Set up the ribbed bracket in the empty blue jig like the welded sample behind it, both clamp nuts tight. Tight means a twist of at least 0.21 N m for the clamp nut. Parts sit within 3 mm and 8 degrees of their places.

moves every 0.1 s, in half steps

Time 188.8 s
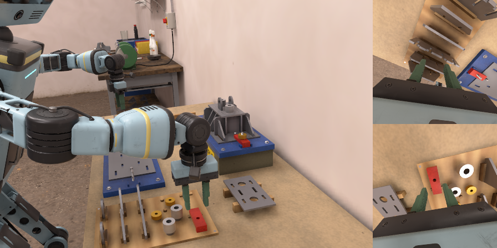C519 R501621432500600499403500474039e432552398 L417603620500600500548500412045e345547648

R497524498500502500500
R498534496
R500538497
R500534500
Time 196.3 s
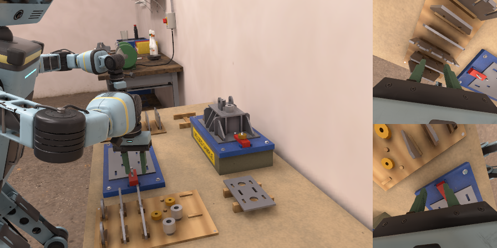C519 R455617474500600499401500514042e434554402 L417603620500600500548500412045e345547648

R538488416500558500500
R538486416500560500500
R537486417500560500500
R537488417500558500500
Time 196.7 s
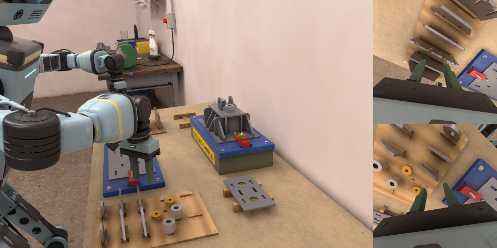C519 R464614456500600500417500556042e426551390 L417603620500600500548500412045e345547648

R538488416498558499503
R539488418497558500500
R533502429499550502500
R522528449500536500500
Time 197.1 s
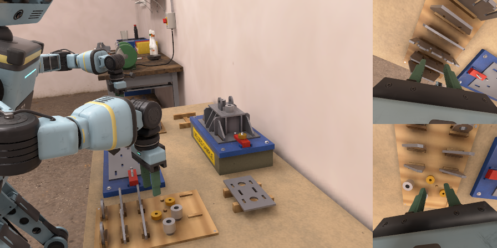C519 R471613439499600500446500584045e420549383 L417603620500600500548500412045e345547648

R513542470498522499500
R507538488
R501526498
R499518502
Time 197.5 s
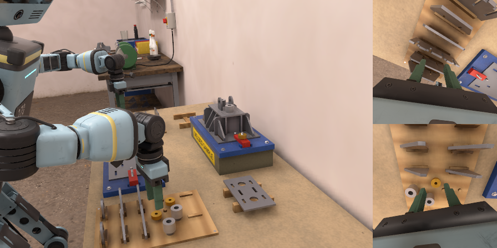C519 R472621437500600499451501587045e419551383 L417603620500600500548500412045e345547648

R500512500
hold
hold
hold
R499500502500504500500e501492498
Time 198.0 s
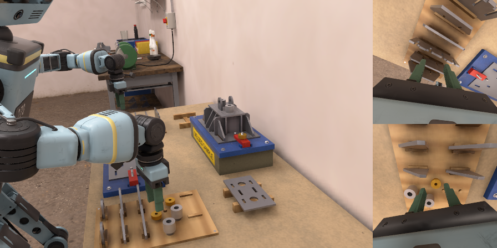C519 R472622437500600499451501587045e419552383 L417603620500600500548500412045e345547648

R499502502500510500500
R500506500501512498500
R499506502501514498500
R499506502500516500500
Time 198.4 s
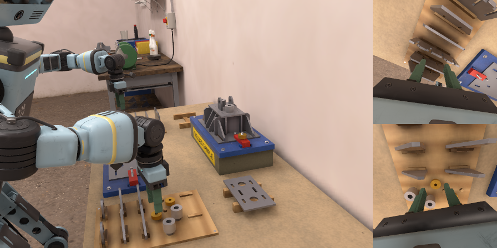C519 R472623437500600499458501591045e419551383 L417603620500600500548500412045e345547648

R500506503500516500500
R500508500500514500500
R500510500500514500500
R499522502500512500500
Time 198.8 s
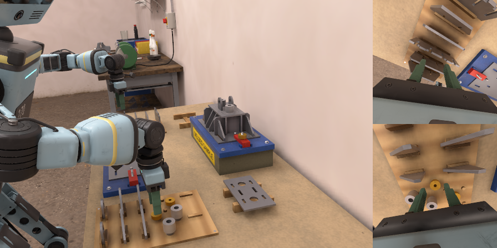C519 R472624437500600499470501595045e419552383 L417603620500600500548500412045e345547648

R499534502500508500500
R498532499
R500522497
R500510500
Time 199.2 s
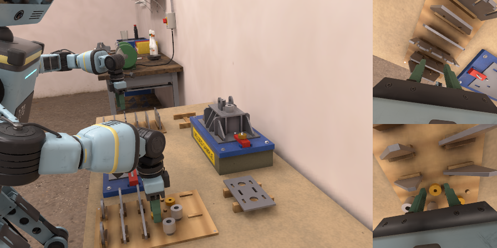C519 R472631437500600499474501596045e420555384 L417603620500600500548500412045e345547648

hold
hold
R500500500500500500460
R500500500500500500460
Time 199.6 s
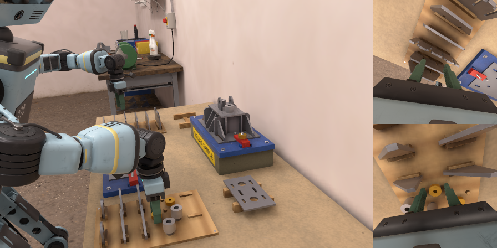C519 R472631437500600499473501596038e420555384 L417603620500600500548500412045e345547648

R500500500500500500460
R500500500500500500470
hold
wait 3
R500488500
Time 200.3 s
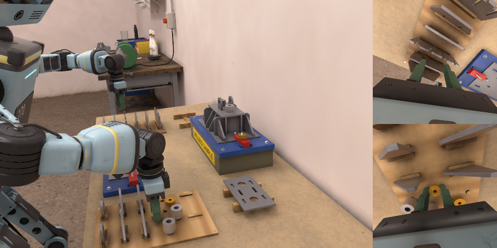C519 R472631437500600499473501596028e420555384 L417603620500600500548500412045e345547648

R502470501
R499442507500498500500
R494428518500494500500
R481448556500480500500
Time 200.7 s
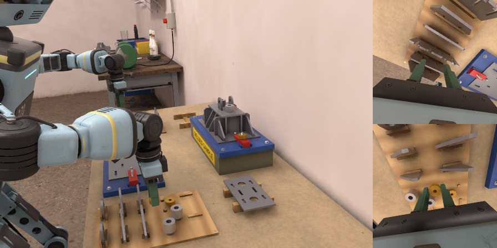C519 R471618440501600499470501595029e419551383 L417603620500600500548500412045e345547648

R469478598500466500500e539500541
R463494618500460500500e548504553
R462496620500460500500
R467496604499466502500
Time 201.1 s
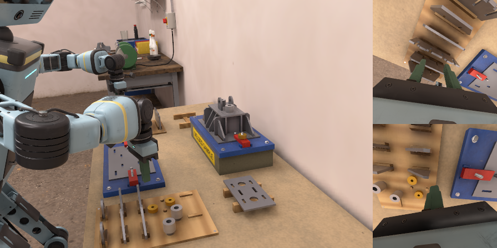C519 R463617466501600499443501582000e429552394 L417603620500600500548500412045e345547648

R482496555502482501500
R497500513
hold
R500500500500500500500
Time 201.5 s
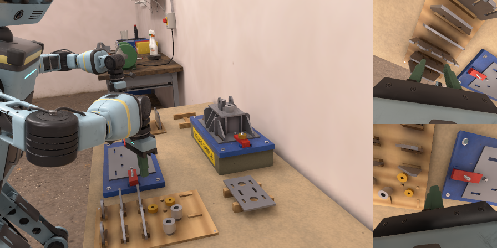C519 R462616469501600500439501580000e432553398 L417603619500600500548500412045e345547648

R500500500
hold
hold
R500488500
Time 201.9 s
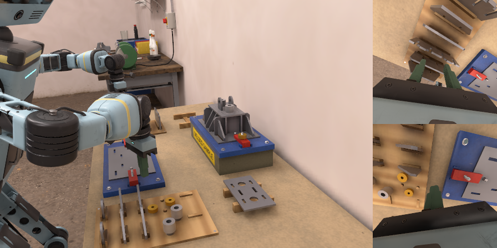C519 R461616470501600500439501579000e432553398 L417603620500600500548500412045e345547648

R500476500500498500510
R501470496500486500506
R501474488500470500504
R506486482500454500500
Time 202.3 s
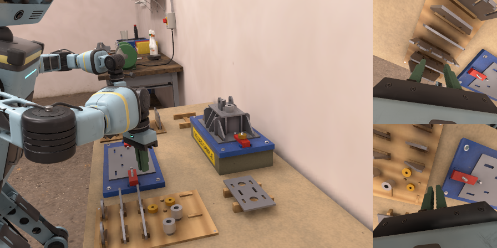C519 R462610468501600500427501569007e431551397 L417603620500600500548500412045e345547648

R506498479500444500503
R506504479500440500500
R507504478500440500505
R507504478500440500500
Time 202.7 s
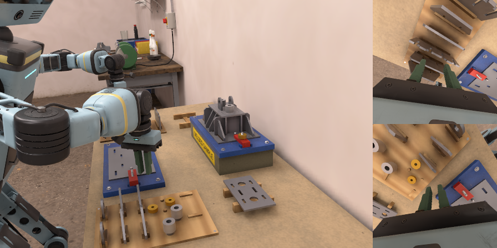C519 R464611463501600500405501530016e429550394 L417603620500600500548500412045e345547648

R506504479500440500504
R506504477499438502500e493490489
R506502477499438502504e493488489
R507502478500440500500
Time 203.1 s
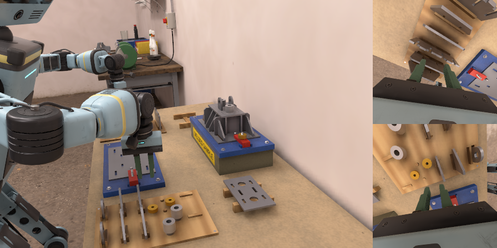C519 R465612458500600499401500483024e428549391 L417603620500600500548500412045e345547648

R507504478501440498505
R507504478500440500500
R507502478500438500504
R506502479500438500500
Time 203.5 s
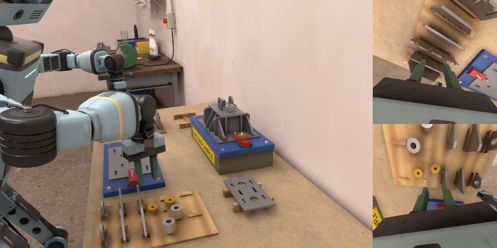C519 R467612453500600500420500441033e425548389 L417603620500600500548500412045e345547648

R506504479500440500504
R507504478500440500500
R507502478500440500505
R507502478500440500500e491488488
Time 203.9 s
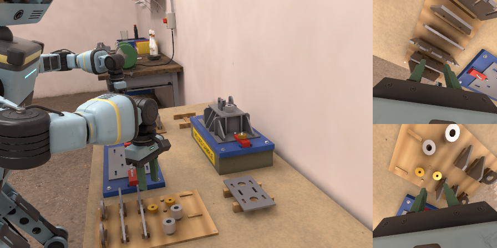C519 R468613449500600500454500411042e423548386 L417603620500600500548500412045e345547648

R506506479500440500500
R505514481500448500500
R504524485500458500500
R502530491500476500500
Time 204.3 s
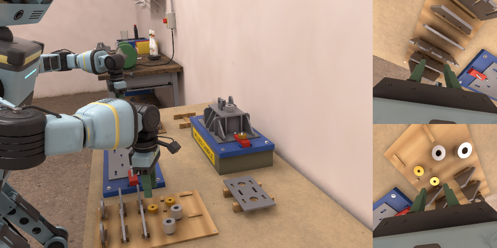C519 R469617445500600500489500401042e422548385 L417603620500600500548500412045e345547648

R500530497500492500503
R500524500
R500516500
R500508500
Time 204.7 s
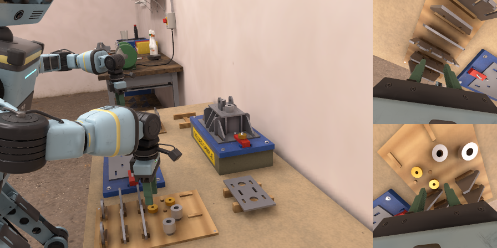C519 R469622445500600500490500400045e422550385 L417603620500600500548500412045e345547648

hold
hold
R499510502498504499500
R500522503500508497500
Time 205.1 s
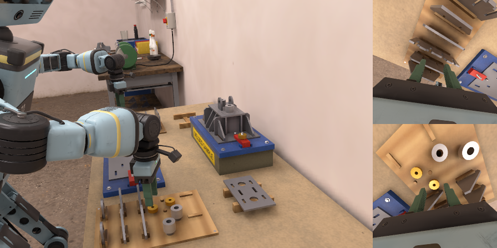C519 R469623445500600499488499401045e422550386 L417603620500600500548500412045e345547648

R500534503
R500538500
R500532500500502500500
R502522501
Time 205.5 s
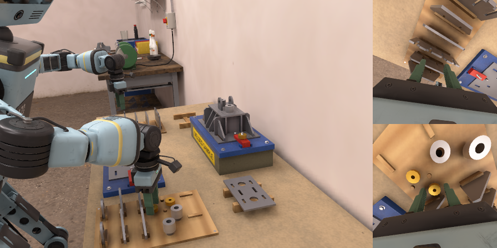C519 R469630445501600499486500401045e423553387 L417603620500600500548500412045e345547648

hold
R500502500
R500500500498500499460
R500500500500500500460
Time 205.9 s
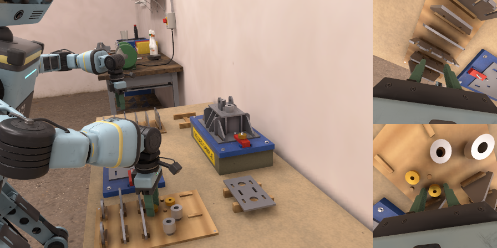C519 R469631445501600499486499401035e423554387 L417603620500600500548500412045e345547648

R500500500500500500460
R501500498500500500471
hold
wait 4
R500488500
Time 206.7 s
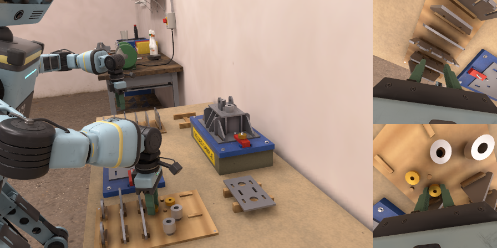C519 R469631445501600499486499401028e423554387 L417603620500600500548500412045e345547648

R500470500
R499446502
R496432512500502500500
R485448552500514500500
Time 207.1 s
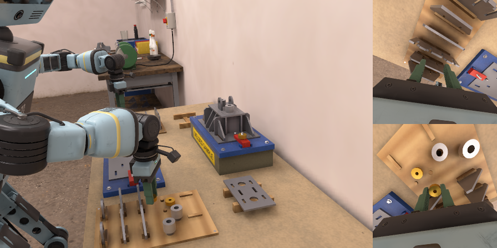C519 R469621446501600499485500401028e422550386 L417603620500600500548500412045e345547648

R471474592500526500500e538496542
R466490611500530500500e548504558
R465494613502530501500e548510568
R462496613502532501500
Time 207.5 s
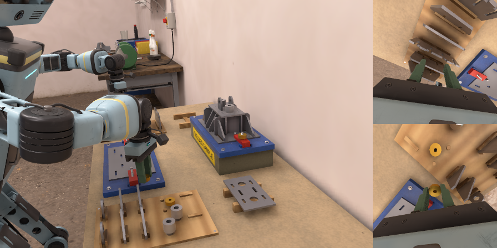C519 R462617468501600499465500406028e432551397 L417604620500600500548500412045e345547648

R464492614500532500500
R464494614500530500500
R465494613502530501500
R465494613502532501500
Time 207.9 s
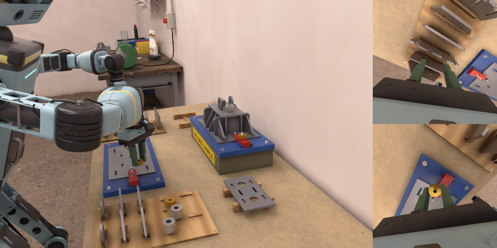C519 R454616493501600499444500417028e441554417 L417603620500600500548500412045e345547648

R464494611501532498500
R464494611501532498500
R465494613502532501500
R465494613502530501500
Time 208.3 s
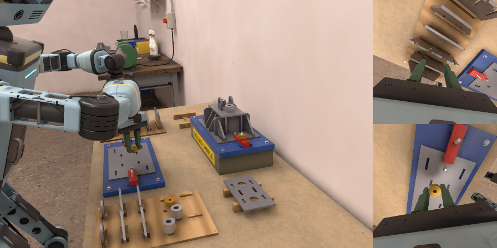C519 R446614518501600499425500434028e444557441 L417603620500600500548500412045e345547648

R464494611500530500500
R464492611500532500500
R465492613501532498500
R465494613501530498500
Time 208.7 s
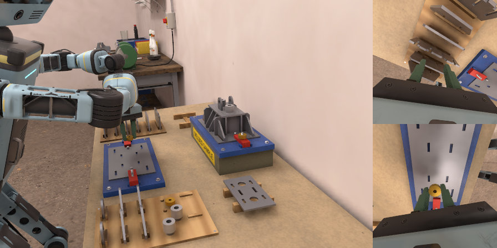C519 R438613543501600499411501454028e441558465 L417603620500600500548500412045e345547648

R465494610500530500500
R469494598500528500500
R474498581501522498500
R485508552501514498500
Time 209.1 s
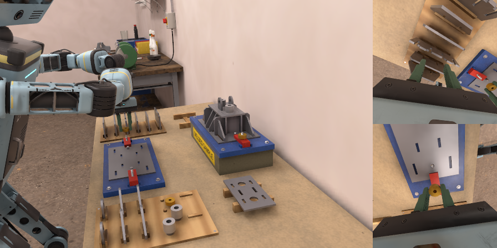C519 R431612562501600498404501471028e431557487 L417603620500600500548500412045e345547648

R496518522501506498500
R501520506
R500514500
R500508500
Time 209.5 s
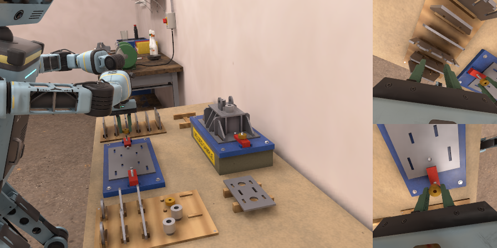C519 R430615567502600499403502475028e429558490 L417603620500600500548500412045e345547648

hold
R500500500
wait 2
R500502500
R500506500502502501500
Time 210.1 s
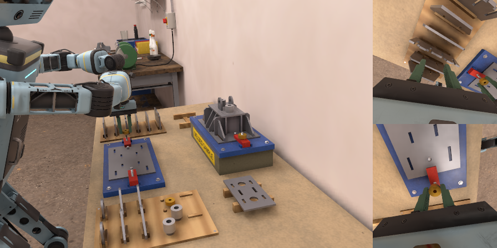C519 R430616567502600499403502475028e429558490 L417603620500600500548500412045e345547648

R500508500
R503506500
R502504501
R500504500
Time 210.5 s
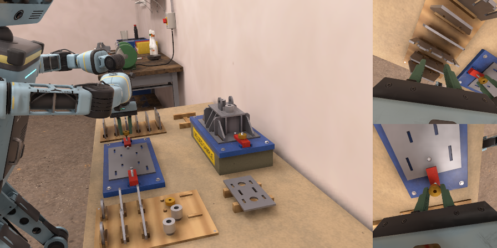C519 R430617567502600500403501476028e429559490 L417603620500600500548500412045e345547648

R500506500
R500508500
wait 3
R500504500
R500498500
R500494500
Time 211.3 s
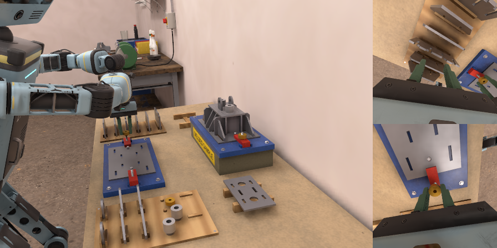C519 R430617567501600500403501476028e429559490 L417603620500600500548500412045e345547648

R500490500
R500492500
hold
hold
R500502500
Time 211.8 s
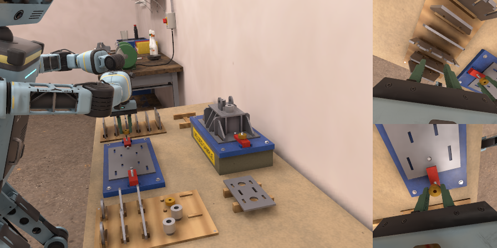C519 R430616567501600500403501476028e429559490 L417603620500600500548500412045e345547648

R498504499
R498504499
R500504500500500497500
R503504500
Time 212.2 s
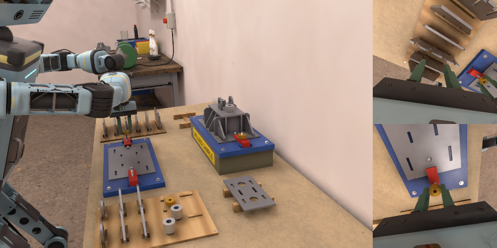C519 R430617567503600500403502476028e429559490 L417603620500600500548500412045e345547648

R502504501500500500500
hold
R496500502
R496500499
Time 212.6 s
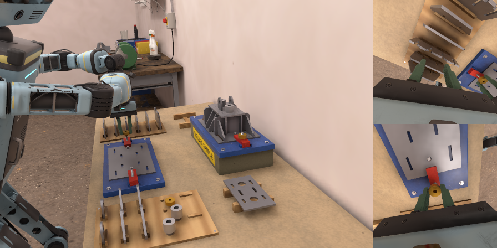C519 R430617568502600500403502476028e429559490 L417603620500600500548500412045e345547648

R497502498
R501502496
R502502497
R506502499
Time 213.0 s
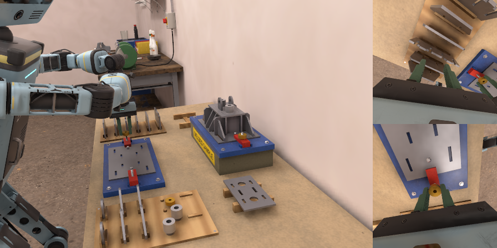C519 R430618567502600500403502476028e429559489 L417603620500600500548500412045e345547648

R505500504
R502500504
R499500504
R498500503
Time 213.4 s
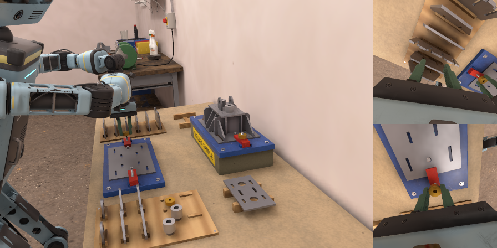C519 R430618567502600499403502476028e429559490 L417603620500600500548500412045e345547648

R497500500
hold
R502502501
hold
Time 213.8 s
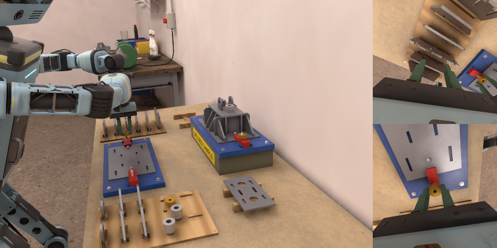C519 R430618567502600500403502476028e429559490 L417603620500600500548500412045e345547648

R502502501
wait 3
R500508500
R499516502
R500520500
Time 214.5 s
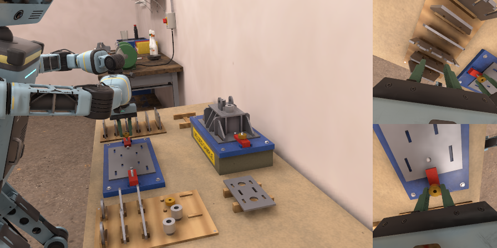C519 R430620567502600500403502476028e428560490 L417603620500600500548500412045e345547648

R500516500
R500510500
R500504503
hold
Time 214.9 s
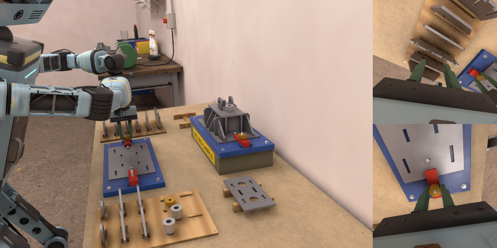C519 R430622567502600499403502476028e428561490 L417603620500600500548500412045e345547648

hold
R500502503500500500516
hold
hold
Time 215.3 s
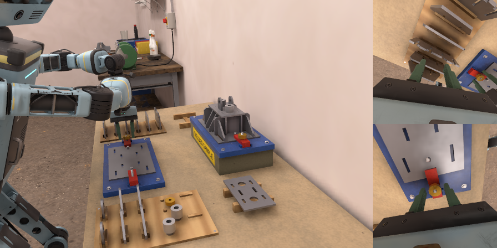C519 R430622567502600499403502476044e428561490 L417603620500600500548500412045e345547648

hold
R501492498
R501480498
R501456496
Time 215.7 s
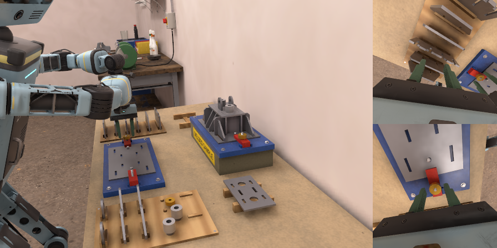C519 R430619567502600499403502476044e428560490 L417603620500600500548500412045e345547648

R505430487500498500500
R519434459500496500500
R537466420500494500500
R548492393500494500500
